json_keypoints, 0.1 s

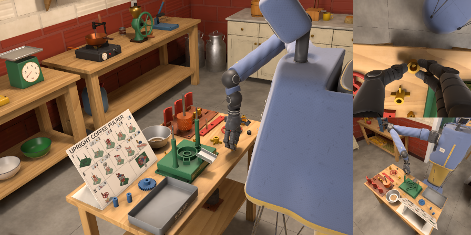R 428 -396 33, 0 1 -100, 5 100 1, 18, tips 0 -20 175, 15 22 177, -15 18 176. Base. Camera -177 1094 1057, 47 -75 -47, -86 -50 -6
{"arm": {"points": [428.1, -397.1, 152.5, 427.4, -415.3, 32.4, 429.4, -377.5, 32.6], "thumb": [0.0, -20.1, 174.8], "index": [15.2, 21.9, 177.4], "middle": [-15.2, 18.5, 176.4]}, "base": [0.0, 0.0, 0.000]}

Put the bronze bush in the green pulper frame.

{"arm": {"points": [427.3, -396.9, 156.1, 427.0, -407.8, 36.0, 428.2, -384.7, 36.1], "thumb": [0.0, 13.3, 157.1], "index": [15.2, -8.1, 164.3], "middle": [-15.2, -5.8, 165.6]}}
